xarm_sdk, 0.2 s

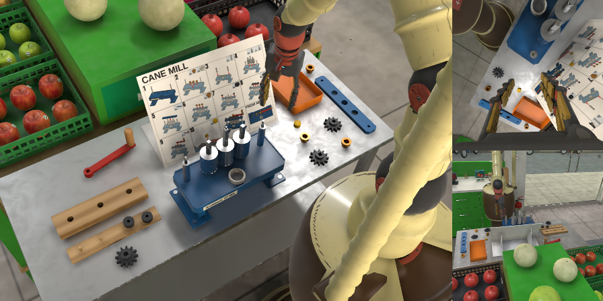R 500 -74 239, -1 1 -100, 82 57 0, 64. Base. Camera -171 591 1233, 48 -36 -80, -56 -83 3
arm.set_servo_cartesian([500.3, -73.9, 238.8, -179.9, -0.6, 125.1])
arm.set_gripper_position(411)
base.move(0.0, 0.0, 0.0)

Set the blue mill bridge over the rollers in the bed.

arm.set_servo_cartesian([503.0, -126.4, 215.3, -179.7, 0.0, 133.1])
base.move(0.0, 0.1, 0.0)
